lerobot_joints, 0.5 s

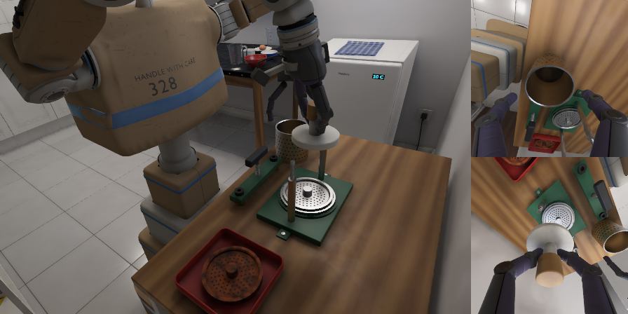R joints 126 -3 -111 66 -69 35 26, 477 -32 226, 16 18 -97, -76 66 -1, 17, tips 0 -16 145, 0 17 145. L joints 117 34 -103 126 -67 13 21, 337 168 124, 6 -20 -98, 95 31 0, 108, tips 0 62 146, 0 -62 147. Torso joints 455. Base. Camera 640 -469 459, -53 65 -54, 80 59 -9
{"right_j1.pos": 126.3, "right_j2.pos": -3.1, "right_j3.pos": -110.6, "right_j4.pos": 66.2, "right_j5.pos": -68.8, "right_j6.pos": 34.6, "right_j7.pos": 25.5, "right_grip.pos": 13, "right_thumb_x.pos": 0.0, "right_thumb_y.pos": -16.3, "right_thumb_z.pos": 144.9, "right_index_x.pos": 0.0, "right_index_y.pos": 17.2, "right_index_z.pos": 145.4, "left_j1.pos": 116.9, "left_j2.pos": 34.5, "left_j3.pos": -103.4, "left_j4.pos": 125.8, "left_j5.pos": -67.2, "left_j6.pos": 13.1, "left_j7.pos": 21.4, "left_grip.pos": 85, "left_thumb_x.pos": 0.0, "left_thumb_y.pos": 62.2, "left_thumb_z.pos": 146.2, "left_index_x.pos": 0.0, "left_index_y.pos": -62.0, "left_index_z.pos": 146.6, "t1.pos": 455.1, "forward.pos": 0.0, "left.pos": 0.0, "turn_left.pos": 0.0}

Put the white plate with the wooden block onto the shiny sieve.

{"right_j1.pos": 113.3, "right_j2.pos": -3.5, "right_j3.pos": -109.2, "right_j4.pos": 75.1, "right_j5.pos": -62.6, "right_j6.pos": 18.3, "right_j7.pos": 33.8, "right_grip.pos": 2, "right_thumb_x.pos": 0.0, "right_thumb_y.pos": 10.4, "right_thumb_z.pos": 130.7, "right_index_x.pos": 0.0, "right_index_y.pos": -21.6, "right_index_z.pos": 122.3, "left_j1.pos": 116.8, "left_j2.pos": 34.4, "left_j3.pos": -103.4, "left_j4.pos": 125.8, "left_j5.pos": -67.2, "left_j6.pos": 13.0, "left_j7.pos": 21.5, "left_grip.pos": 86, "left_thumb_x.pos": 0.0, "left_thumb_y.pos": 62.3, "left_thumb_z.pos": 146.2, "left_index_x.pos": 0.0, "left_index_y.pos": -62.4, "left_index_z.pos": 146.5, "t1.pos": 455.2, "forward.pos": -0.1, "left.pos": -0.1, "turn_left.pos": 0.0}
